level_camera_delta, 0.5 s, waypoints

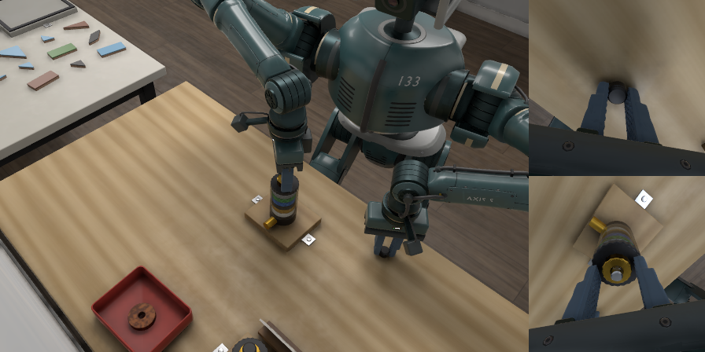R 46 677 609, 2 100 0, -9 0 100, 39. L 254 803 524, -1 100 0, -99 -1 16, 20. Base. Camera 1639, 1 74 67, 100 -1 0

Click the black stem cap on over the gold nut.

R481455516500500500521 L487425506500500500480 B500500500
